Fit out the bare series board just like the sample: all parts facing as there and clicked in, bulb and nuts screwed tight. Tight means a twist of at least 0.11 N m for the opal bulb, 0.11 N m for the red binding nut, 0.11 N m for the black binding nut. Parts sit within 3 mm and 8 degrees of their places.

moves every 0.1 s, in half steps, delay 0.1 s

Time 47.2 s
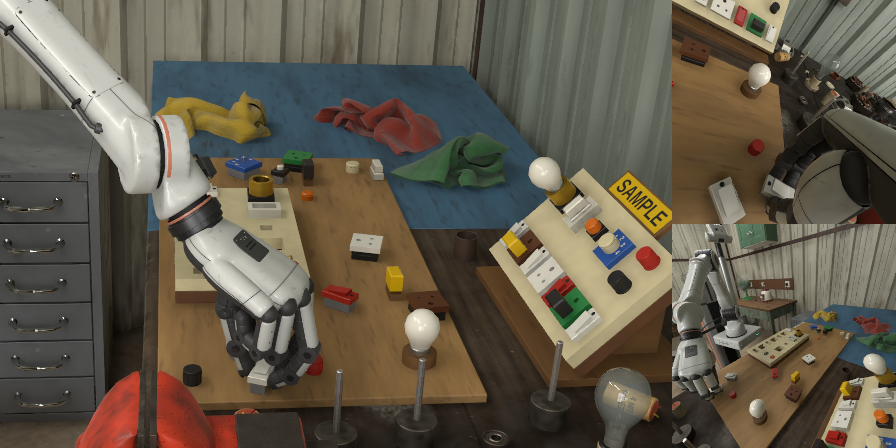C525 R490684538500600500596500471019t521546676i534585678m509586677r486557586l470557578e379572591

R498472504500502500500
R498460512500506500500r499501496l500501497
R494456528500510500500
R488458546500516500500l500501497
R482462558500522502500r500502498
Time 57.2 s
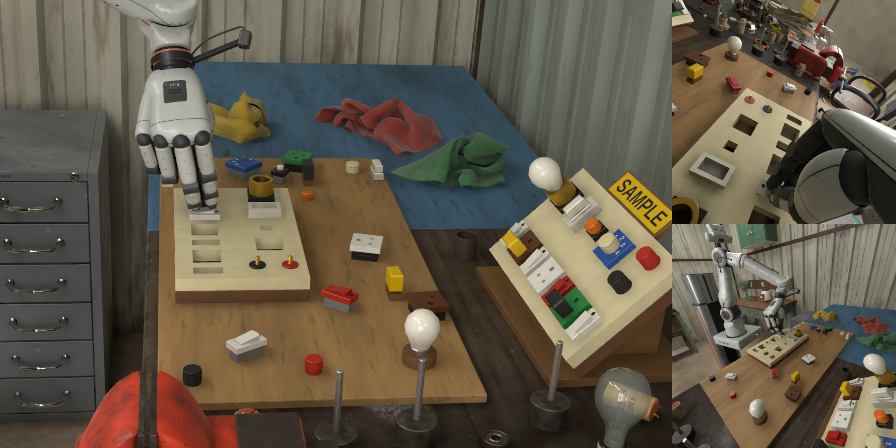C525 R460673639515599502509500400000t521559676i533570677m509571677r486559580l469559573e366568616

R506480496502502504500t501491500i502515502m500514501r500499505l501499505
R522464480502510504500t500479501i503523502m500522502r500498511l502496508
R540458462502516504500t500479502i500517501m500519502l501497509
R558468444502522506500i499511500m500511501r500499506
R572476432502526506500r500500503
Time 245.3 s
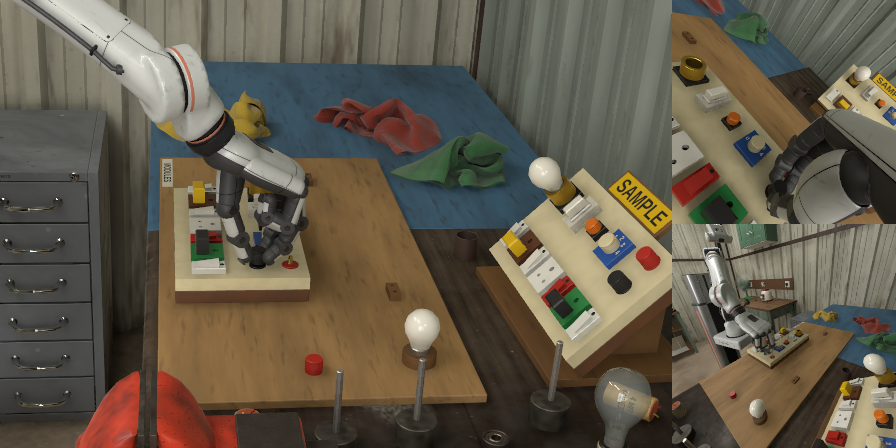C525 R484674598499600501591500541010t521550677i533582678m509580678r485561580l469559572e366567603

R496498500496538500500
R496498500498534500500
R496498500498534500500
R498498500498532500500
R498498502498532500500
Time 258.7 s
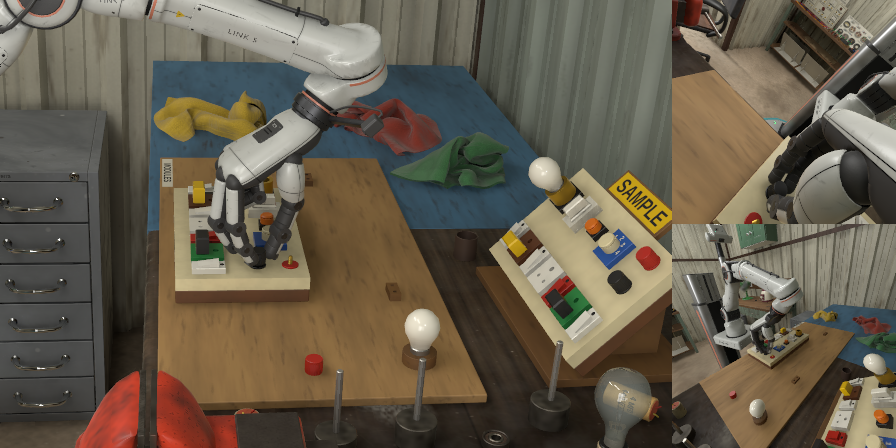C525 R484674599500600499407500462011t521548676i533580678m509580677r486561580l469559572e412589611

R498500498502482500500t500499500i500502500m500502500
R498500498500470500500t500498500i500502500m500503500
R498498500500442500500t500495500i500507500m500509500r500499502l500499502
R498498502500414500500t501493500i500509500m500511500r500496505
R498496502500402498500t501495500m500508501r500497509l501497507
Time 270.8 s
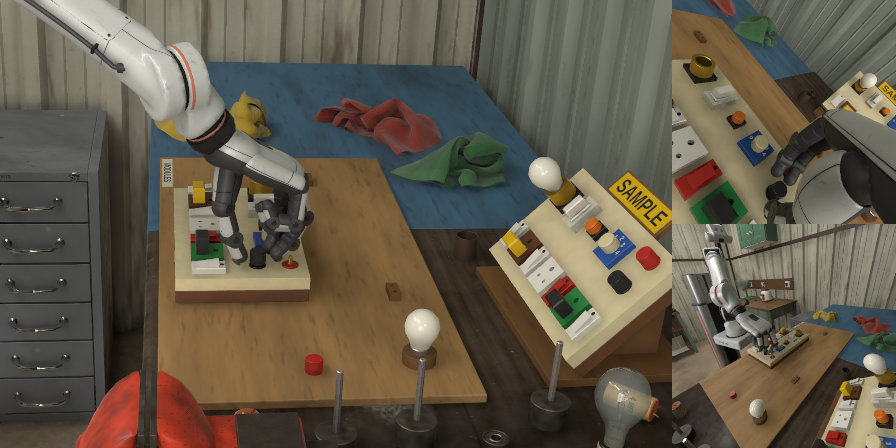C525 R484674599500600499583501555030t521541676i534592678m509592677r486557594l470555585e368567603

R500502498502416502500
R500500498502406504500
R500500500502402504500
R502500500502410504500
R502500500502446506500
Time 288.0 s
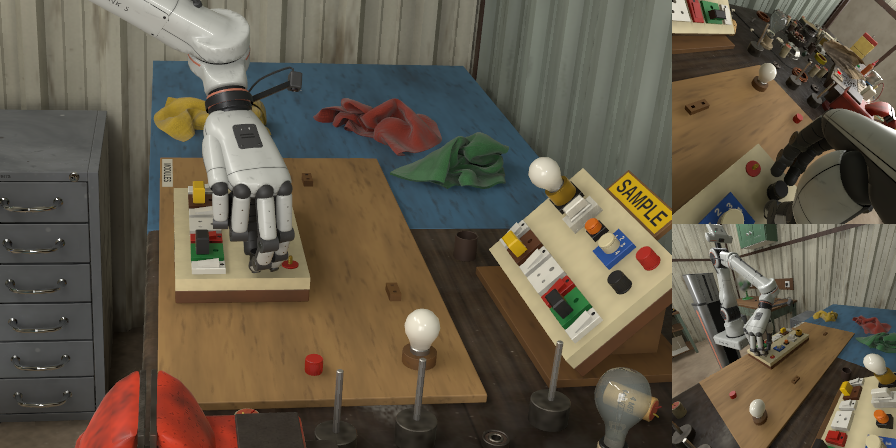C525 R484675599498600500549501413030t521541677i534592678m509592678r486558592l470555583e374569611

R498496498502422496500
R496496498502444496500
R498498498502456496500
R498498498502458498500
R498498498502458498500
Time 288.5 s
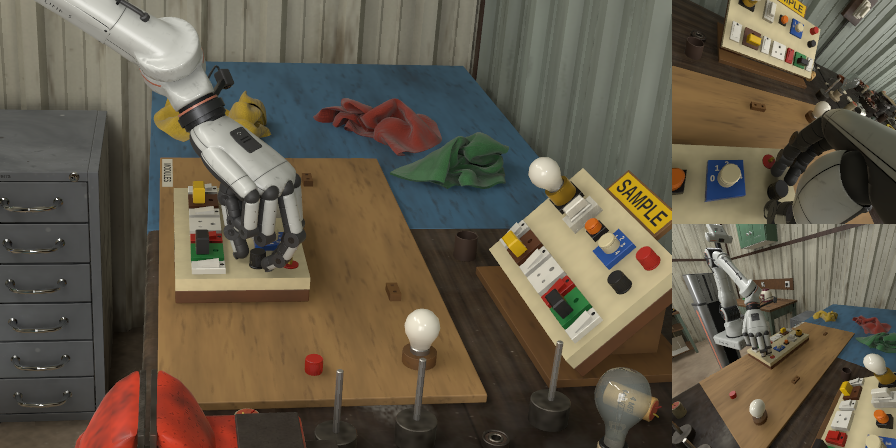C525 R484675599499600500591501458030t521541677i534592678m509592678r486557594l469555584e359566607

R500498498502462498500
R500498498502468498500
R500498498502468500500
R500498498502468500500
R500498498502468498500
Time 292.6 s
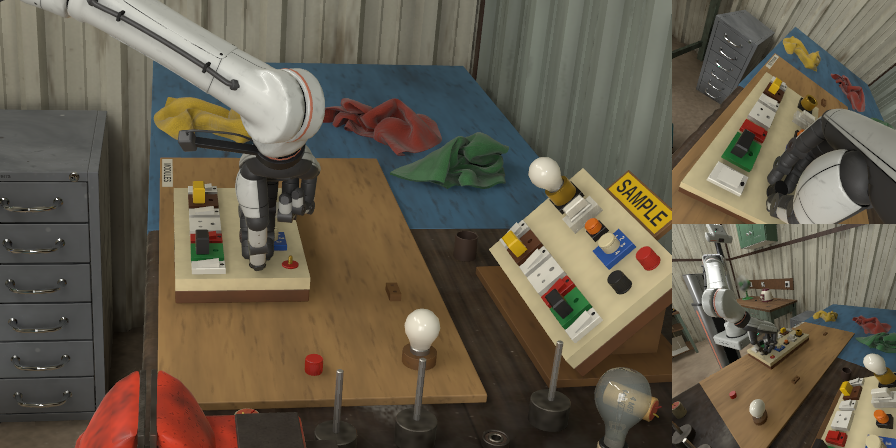C525 R484675599499600500495500600009t521549677i534579679m509580677r486558586l470557577e397579594

R498498502498580498500t503531488i496483493m499486493r499501496l500501497
R498498502498594498500t504535486i496481492m499485492l500501497
R498498500500592498500t504536485m499484492r500502498l500501498
R498498500500588496500r500502498
R498498500498572496500
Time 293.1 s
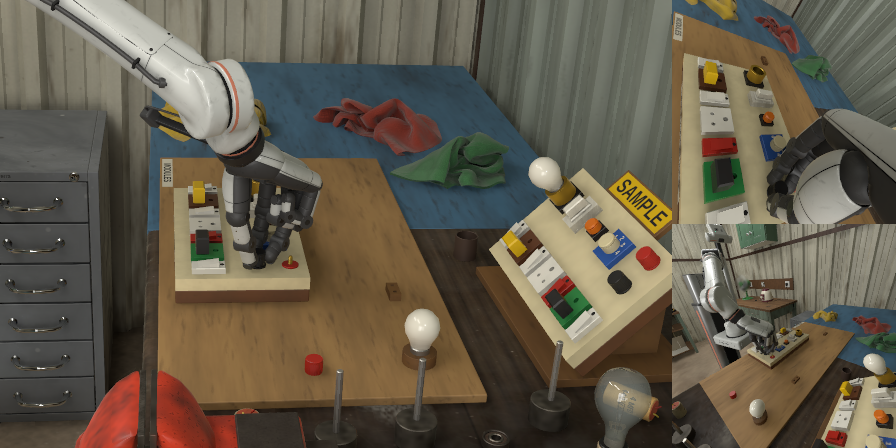C525 R484675599498600501561501579008t521549676i535578678m508579677r486559581l469559573e378570598

R500498502498558496500
R500498502498552498500
R500498500496550498500
R500498500496542498500
R500498500498534498500
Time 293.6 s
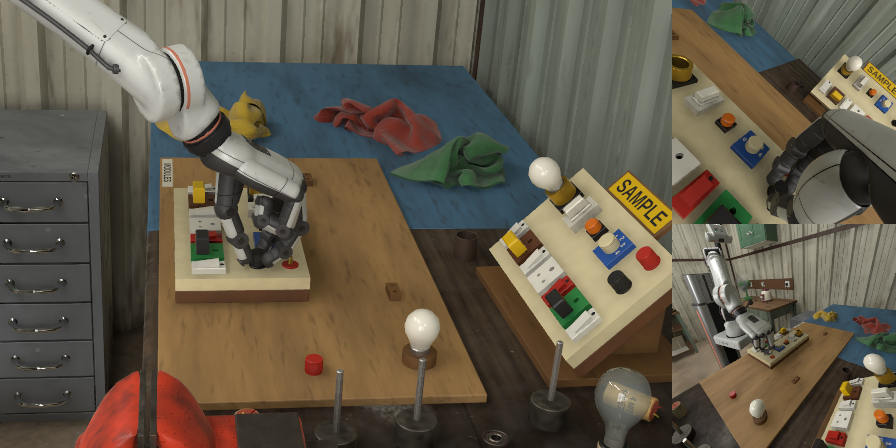C525 R484675599499600501595501531007t521550676i535577678m507579677r486560580l469560572e363567604

R500498500498532500500
R500498500498532500500
R500498500498532500500
R500498500498530500500
R500498500498530500500
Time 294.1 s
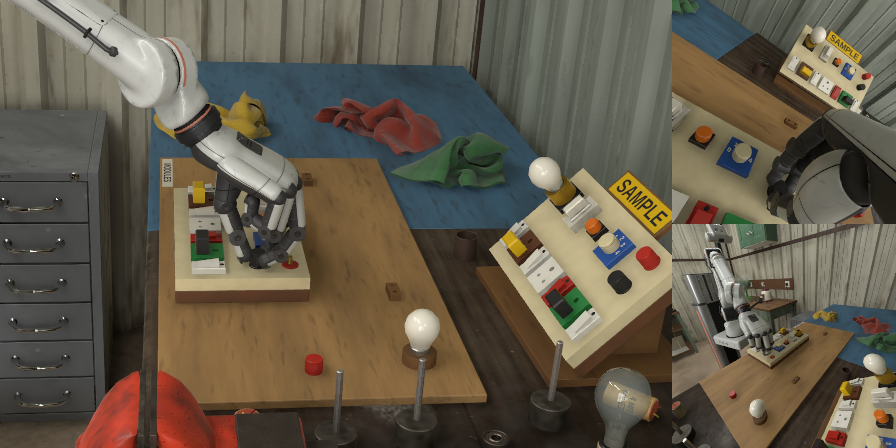C525 R484675599500600501600500499007t521550676i535577678m507579677r486560580l469560572e358566606

R500498500498532500500
R500498500498532502500
R500498500498532502500
R500498500498532500500
R500498500498534500500
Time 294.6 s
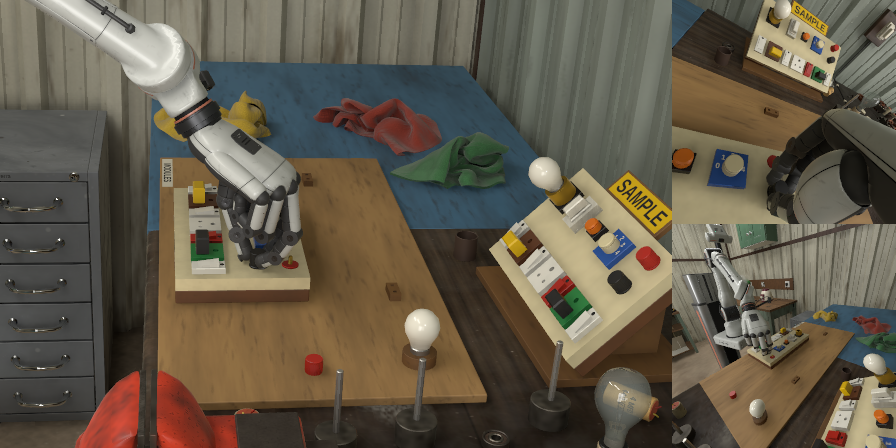C525 R484675599500600501595500470007t521550676i535577678m507579677r486560580l469560572e357566607

R500498500498540502500
R500498498498554502500t503535486i494481492
R500498498498566502500
R500498498498576502500
R500498498500588502500
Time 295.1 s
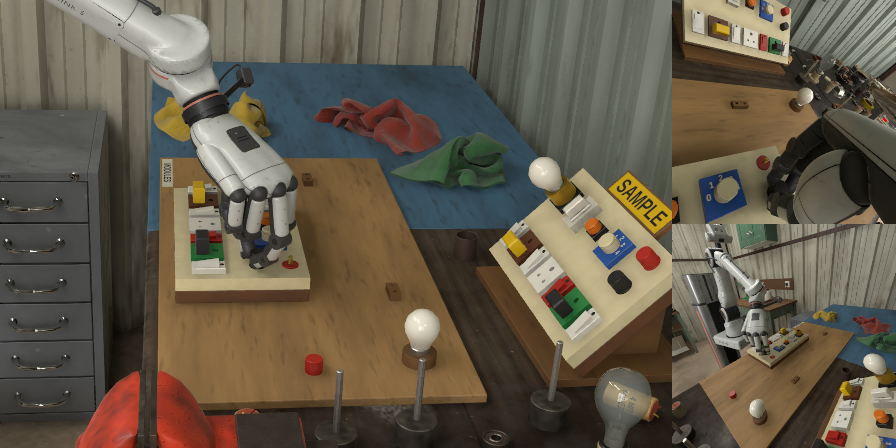C525 R484675599501600501572500431007t521550676i535578678m507579677r486560580l469560572e363567608

R498498498500590502500
R498498498498576504500
R500498500500562504500
R498498498500556504500
R498498498500546504500
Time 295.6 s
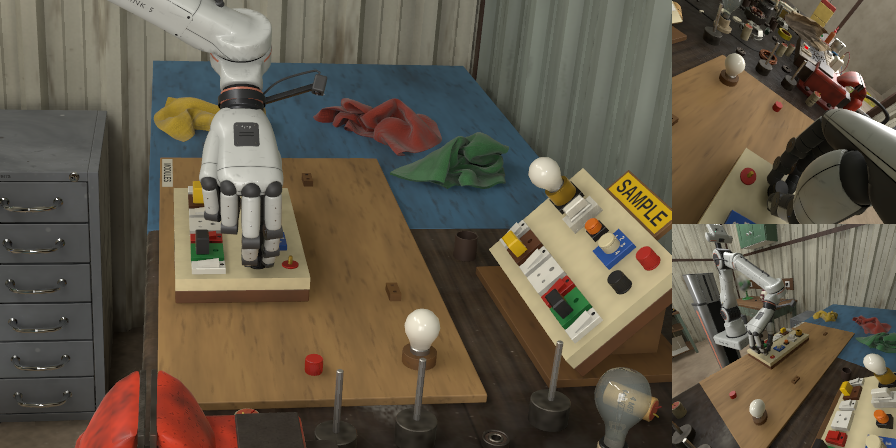C525 R484675599501600500507500400007t521550676i534578678m507579677r486560580l469560572e382571613

R498498498500524502500
hold
hold
R498498498502540502500
R496498498502572502500
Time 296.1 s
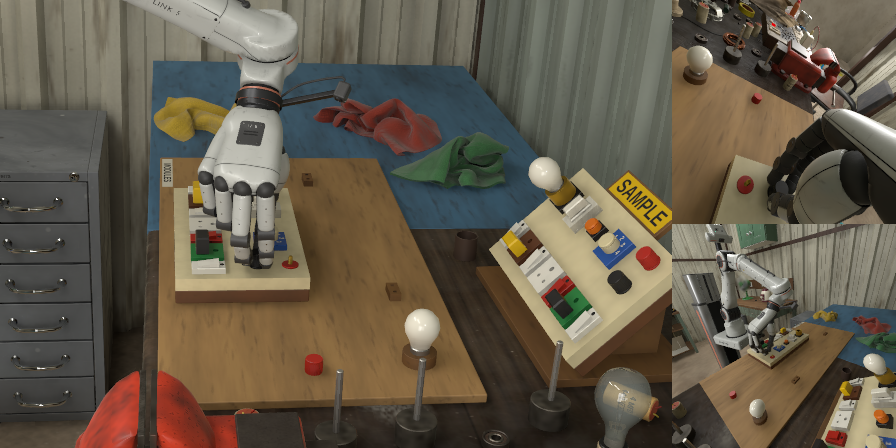C525 R484675599501600500486500401007t521550676i534578678m507579677r486560580l469560572e389574614

R498498500502552502500
R498498500502518500500
Rt503532487i495482492m501485493r500501499
Rt503526491i496485494m501488495
R498498500500506502500t503531488i495482492m500486493
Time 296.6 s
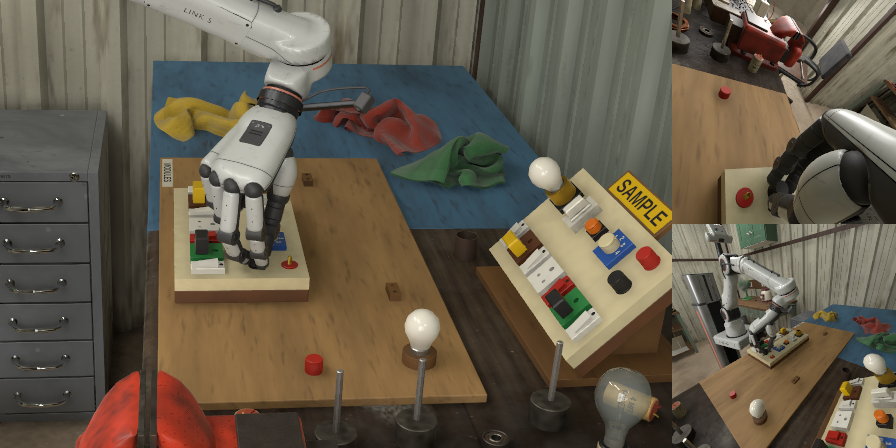C525 R484675599501600500453500412007t520550676i534578678m507580677r486561580l469560572e398579615

R498498500500540500500t503531488m500486493
R498498500500568500500t503525491i496486494m500489495
R498498502502550500500t504528490i496484494m500487494
R498498502502518500500t506532488i496483493m499484492
R496498502t508534486i495481491m499481490
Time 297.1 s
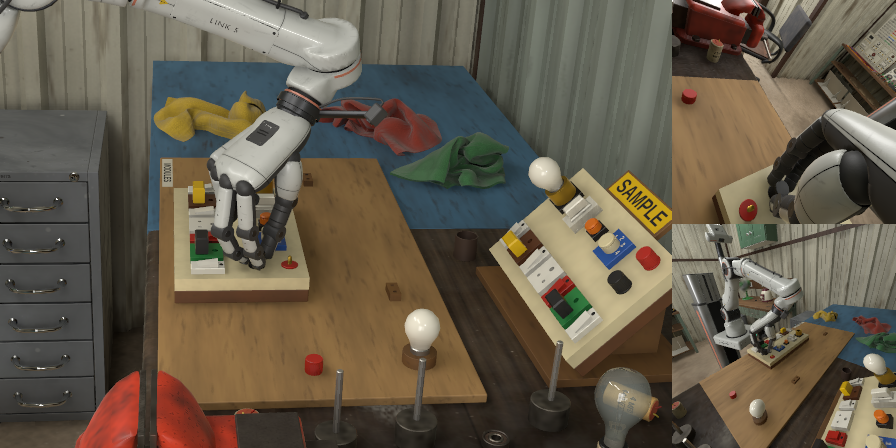C525 R484675599500600499427500432008t517550676i534577678m508582678r486561579l469560572e406584614

Ri495481492m499481491
R496498502502502500500t509535486
R496498502502520500500
R496498502500534500500
R496498504500524500500
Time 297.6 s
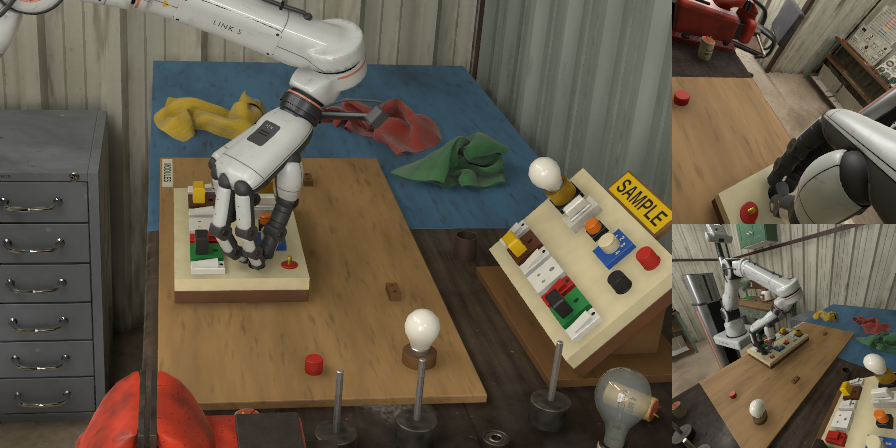C525 R484675599500600500422500438008t517550676i533577678m507582678r486561579l469560572e408585613

hold
R496498504502502500500
Rt511535486m500481491
hold
R496498504502504498500
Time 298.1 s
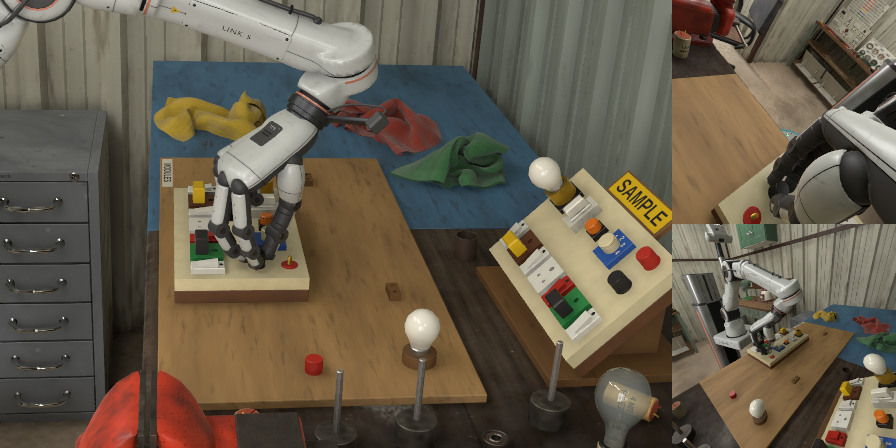C525 R484675599500600500415499447008t517550676i533577678m508582678r486561579l469560572e410587612

R496498504502520498500
R496498504500534500500
R496498504500526500500
R496498504t513535486
hold
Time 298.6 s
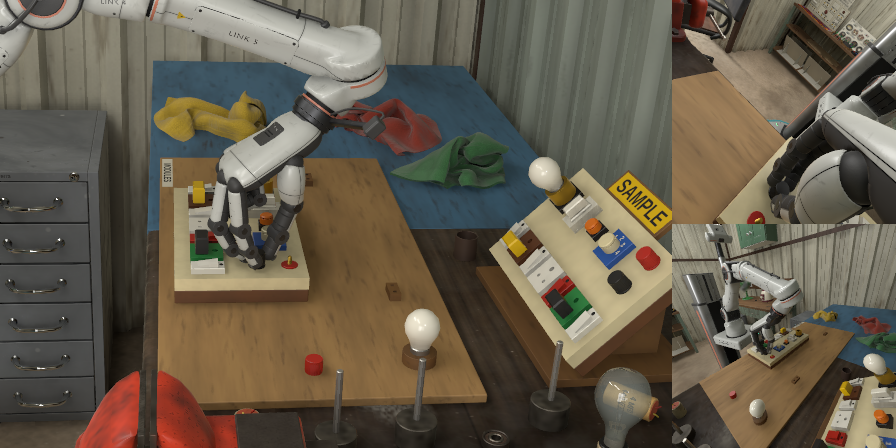C525 R484675599500600499408500461008t515550676i533576678m508583678r486561579l469560572e412589611

R496498504502502500500t515535486m499479490
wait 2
Rt512527490i497487494m501484492
Rt504509498i499495498m501495498
Rt500499500i500501500m500501500
Rt500499500i499502500m499501500
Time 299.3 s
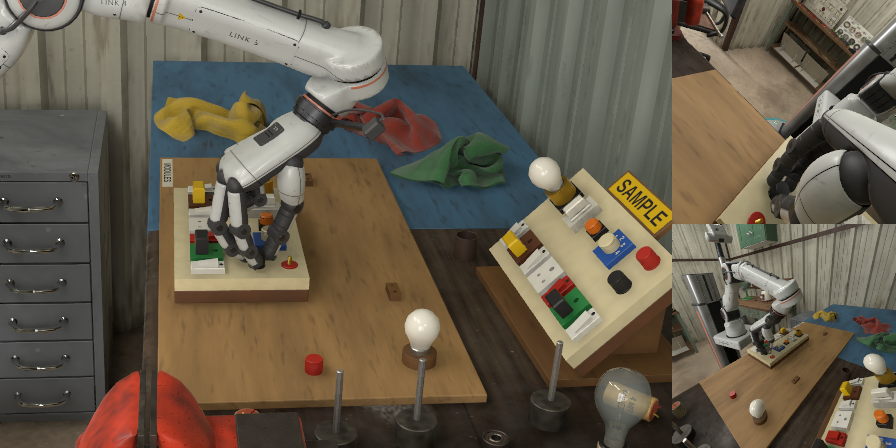C525 R484675599500600500407500462008t515550676i534576678m508583678r486561579l469560572e412589610

Rt501498500i499502500m499501500
Rt501498500i499502500m500502500
Rt502495500i500507500m500505500r500499502l500499502
Rt504491500i500518500m501512499
Rt504493500i500518499m502509499r500497508l501497507
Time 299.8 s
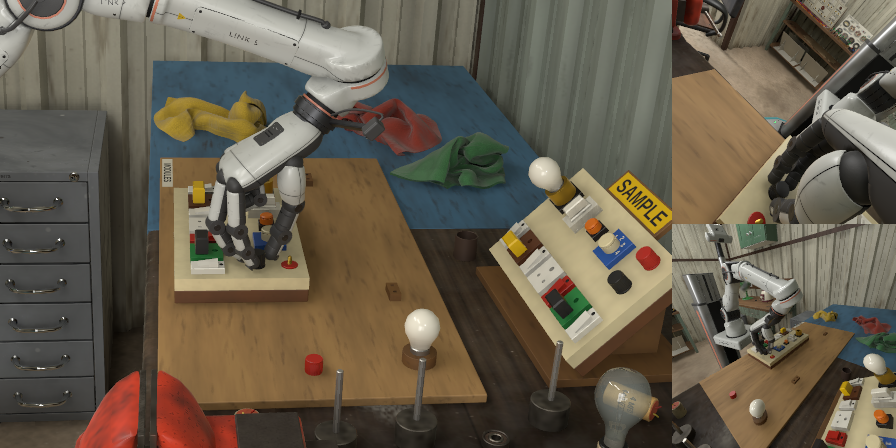C525 R484675599500600500407500463017t515545676i534581678m507587678r486561580l469559573e412589610

Rt504496501i500511500m502504500r500498506l501498504
Ri500501500r500496506l501498507
Ri500497500r500498505l501499506
Ri500497500m500499500
Rr500500503
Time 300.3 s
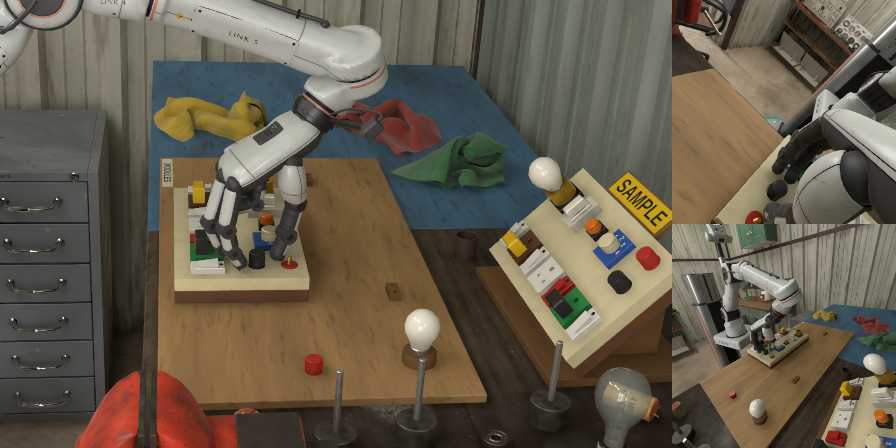C525 R484675599500600500407500463036t521538677i534596678m509595678r486556589l470556582e412589610

Rr500501502l500500501
Rr500501502
R498494500
R498478500500498500500
R500460496500492500500
R508456476500464500500
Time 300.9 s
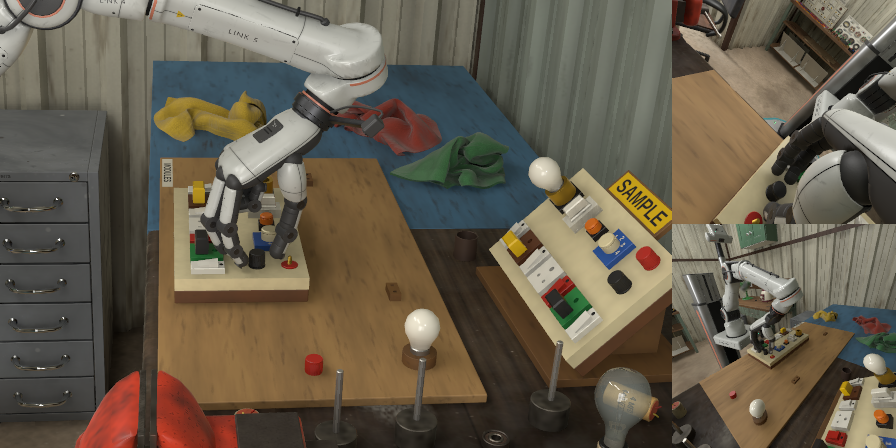C525 R484673599500600500407500462035t521538677i534594678m509594678r486557593l470555584e412589610

R516464456500434500500
R522474444500420500500
R524480438498418498500
R522486436498418498500
R522488436498416498500
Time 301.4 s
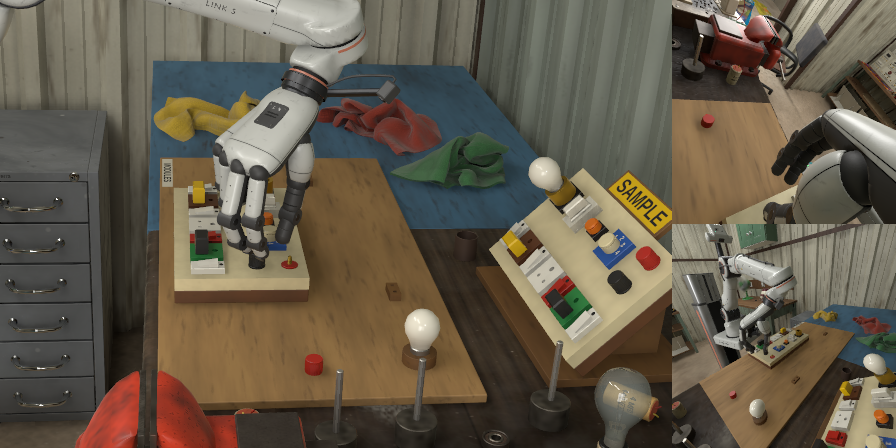C525 R489665588500600501443501418034t521538677i534594678m509594678r486557593l470555584e403581610

R524492438498418498500
R526492438498416496500
R526494436500416496500
R524496434500420496500
R524498436498422494500
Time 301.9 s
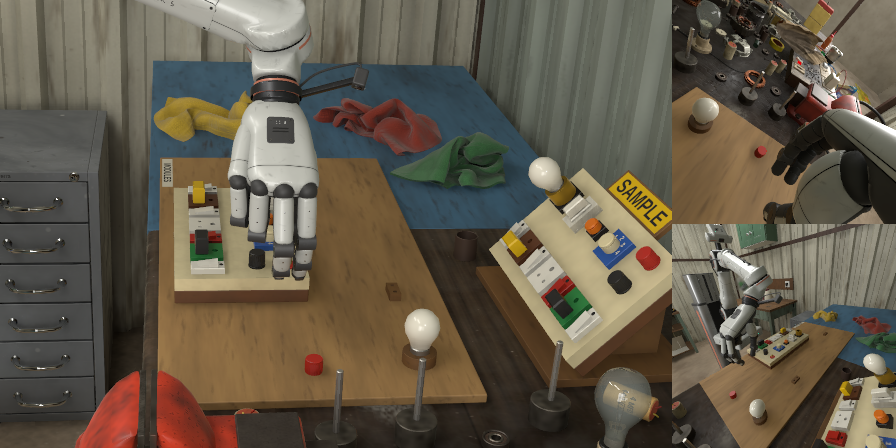C525 R496663570498600501518502402034t521538677i534594678m509594678r486557593l470555584e386572606

R520498442500426494500
R518500448500434496500
R516502454500442494500
R514506462500450494500
R512506464500458496500
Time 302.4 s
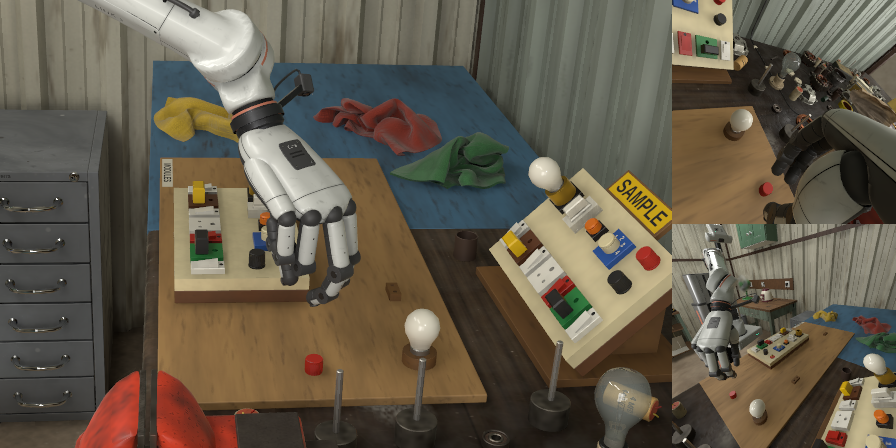C525 R502664555498600501576502434034t521538677i534594678m509594678r486557593l470555584e379570600

R512506470500464496500
R508506476502470496500
R504504484502482496500
hold
hold
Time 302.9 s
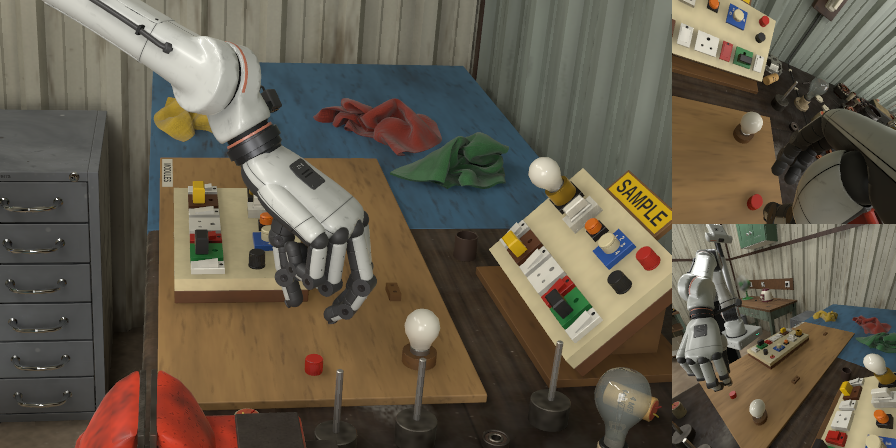C525 R505665548499600501592501461034t521538677i534594678m509594678r486557593l470555584e381572595

hold
R500522500
R500546500
R500562500
R502562500
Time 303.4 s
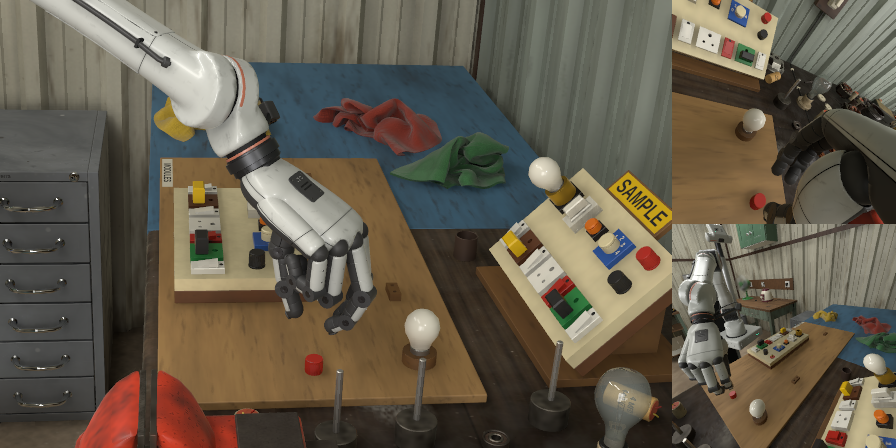C525 R505671548500600501592501461034t521538677i534594678m509594678r486557593l470555584e383572594

R500552500
R498538500
R496528500498500498500
R498522500
R498512500
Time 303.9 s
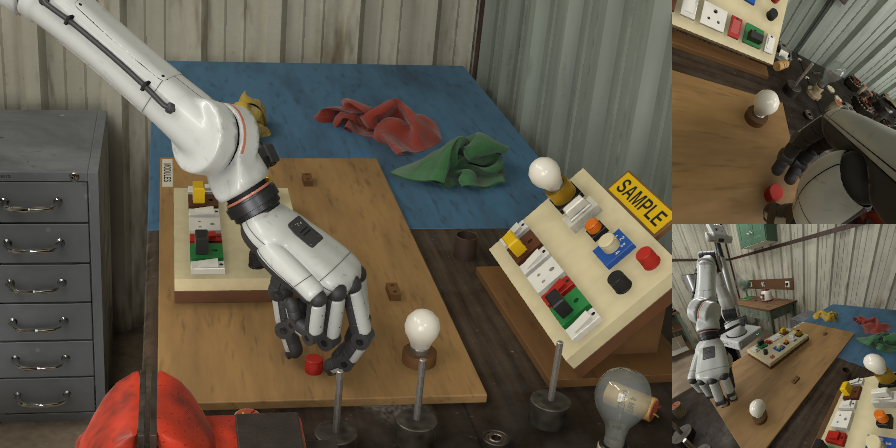C525 R505684547500600501592500461034t521538677i534594678m509594678r486557593l470555584e387574592

R498504500
hold
hold
Rt501507499i500496500m500495500
hold
Rt500506500i500496500m500495500
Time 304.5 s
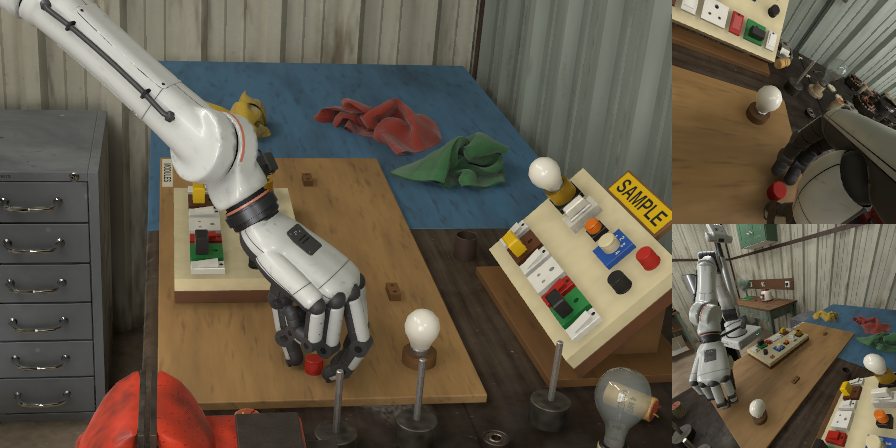C525 R505686547500600500592500461028t521542677i534592678m509591678r486557593l470555584e388575592

Rt500503500i500496500m500495500
Rt500503500i500496500m500495500
Rt500504500i500496500m500495500
Rt500504500i500496500m500495500
Rt500504500i500496500m500495500
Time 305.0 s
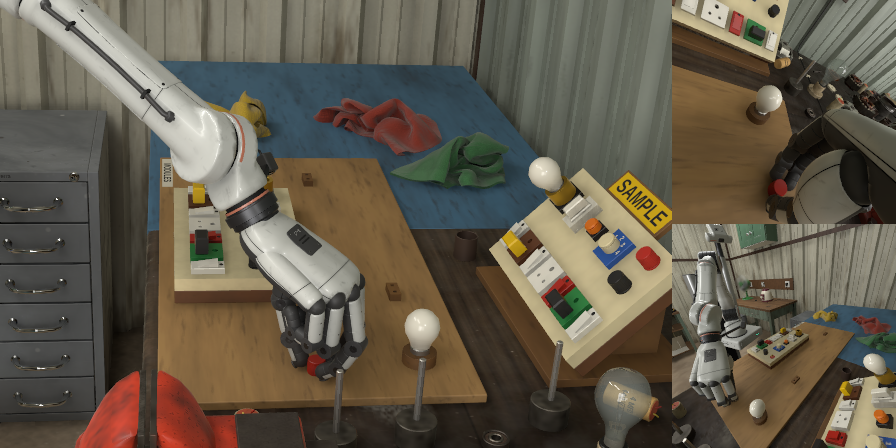C525 R505686547500600500592500461015t522548677i534586678m509584678r486557593l470555584e388575592

Rt500499500i500495500m500499500
Rt500505499i499499500m500498499
Rt501512496i499497498m500495497r500501497l501501497
Rt502518494i498495497m500493496r500500496l501501496
Rt501513496m500495497r500500496
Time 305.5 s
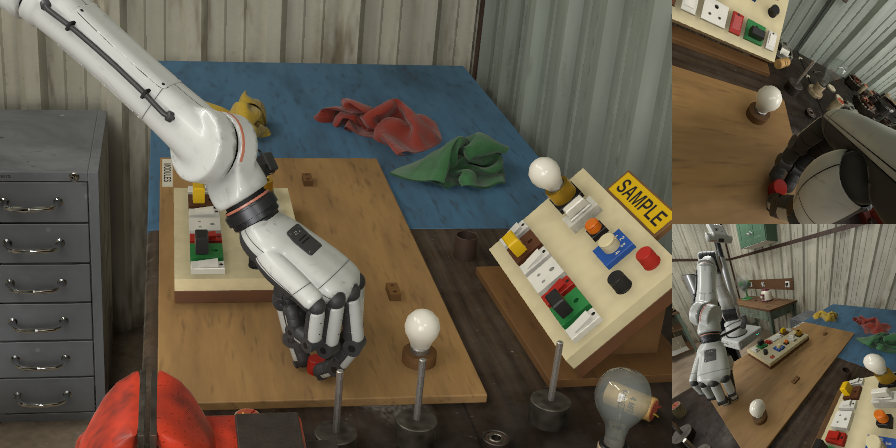C525 R505686547500600500592500461011t522550676i534584678m509581678r486557592l470556583e388575592

Ri499493498m500494497r499500496l501501496
Rr499500496
Rt501512496m499493497r500501496l500501497
Rt501513496r500501496l500501497
Ri498493498r500501496l500501497
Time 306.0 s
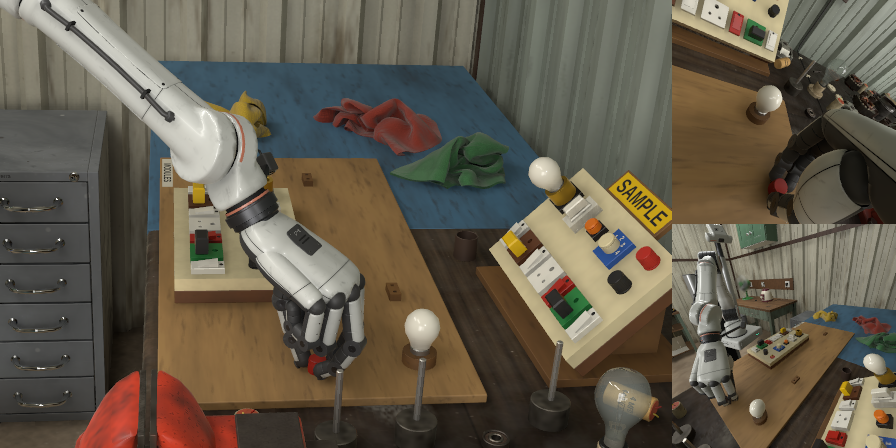C525 R505686547500600500592500461010t522551676i534584678m509581677r486558585l470558577e388575592

R498494500r500501496l500501497
R500490500i498492498m500494498l500501497
R498484504500494500500r499502498
R496478510500480500500
R494474518500470500500
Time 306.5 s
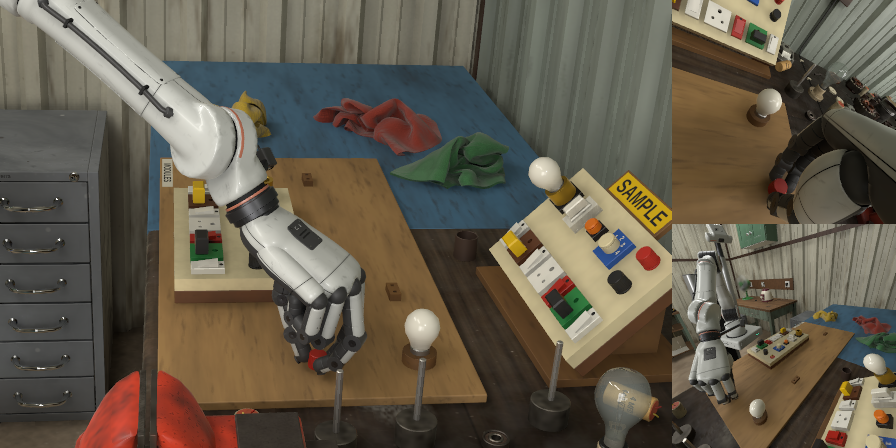C525 R505683548500600500594500465010t522551676i533584678m508580678r486559580l469559573e387574592

R494472524500464500500t501514496r500502499
R492472532502458500500t501516495i499491497m500493497
R492472540502452500500t501517495i499490497
R492472548502444500500
R490472556502436500500m500492497
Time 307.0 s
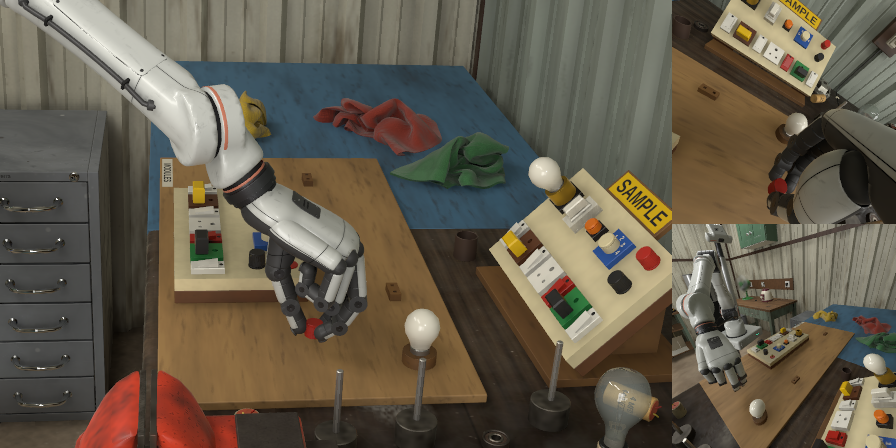C525 R504676556500600499600500504009t522551676i534584678m508581678r486561580l469559572e384573592

R488474564504430500500
R484476574504424500500
R482480576504422502500
R482482576504420502500
R484486576504420502500
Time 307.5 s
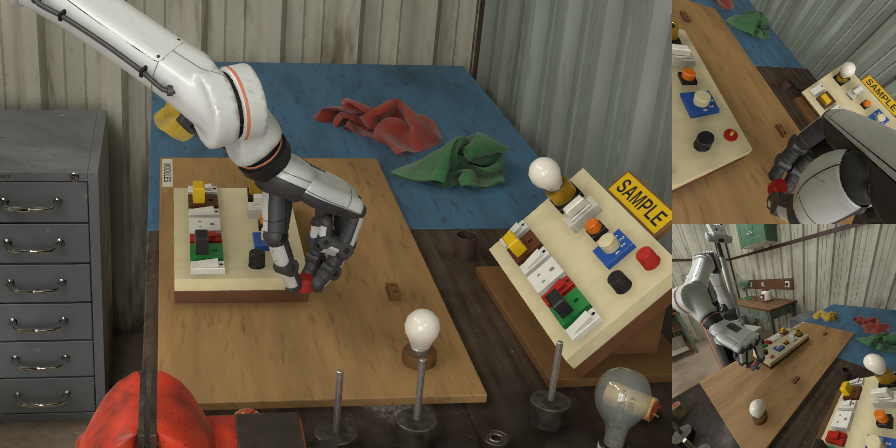C525 R500670575501600498574501567009t522551676i535584678m509581678r486561580l469559572e387575591

R486488578504422504500
R486492578502422504500
R486498574502424504500
R488502566502432504500
R492508548502450504500
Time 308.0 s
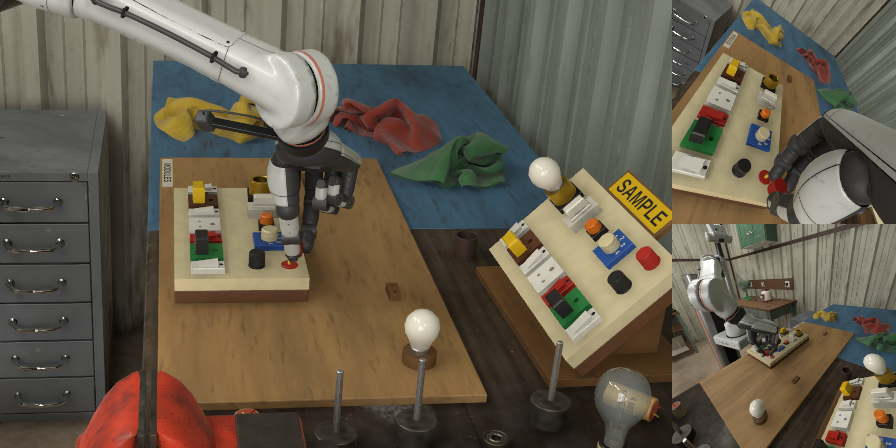C525 R497668595502600499511501599009t522551676i535584678m509581678r486561580l469559572e399581592

R494508530502468504500
hold
hold
hold
hold
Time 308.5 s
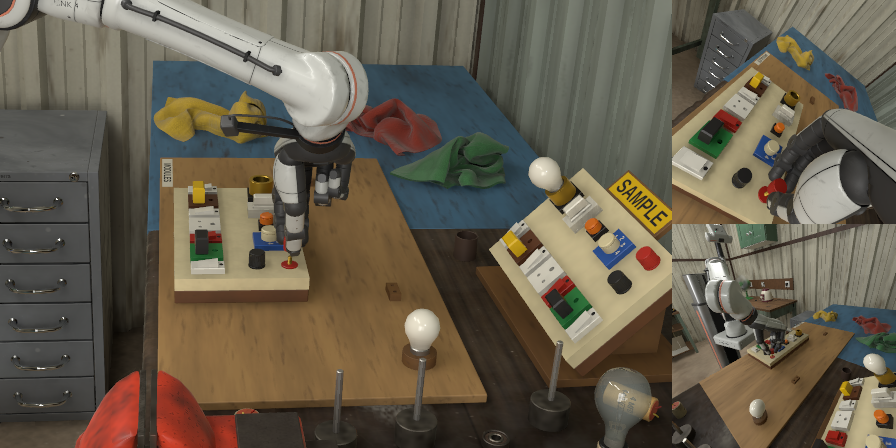C525 R496670600500600500491500600009t522551676i535584678m509581678r486561580l469559572e406585593

R496502500500500502500
R496504498
R496506498
R496506498
R496508500
